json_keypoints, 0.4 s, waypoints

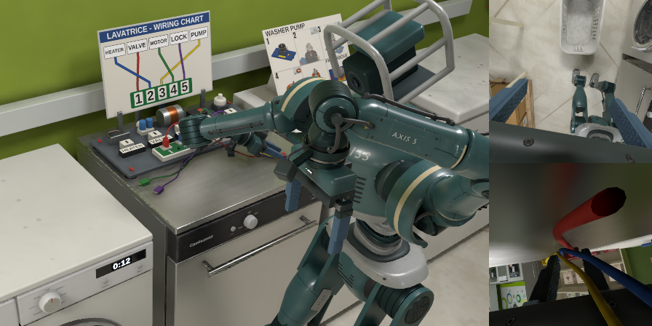R -100 -543 18, -82 29 -50, -34 -94 0, 30. L 418 295 476, 0 0 -100, 0 -100 0, 110. Base. Camera 950 919 1081, -45 -72 -53, -87 49 8
{"right": {"points": [-1.8, -577.8, 77.6, -91.3, -519.1, 18.0, -108.3, -566.1, 18.1]}, "left": {"points": [417.8, 295.0, 596.2, 418.0, 230.0, 476.2, 417.8, 360.0, 476.2]}, "base": [0.0, 0.0, 0.000]}

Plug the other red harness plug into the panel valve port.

{"right": {"points": [-1.9, -577.5, 76.0, -96.5, -533.2, 16.0, -103.2, -552.0, 16.1]}, "left": {"points": [417.7, 294.8, 596.2, 417.9, 229.8, 476.2, 417.7, 359.8, 476.2]}, "base": [0.0, 0.1, 0.000]}
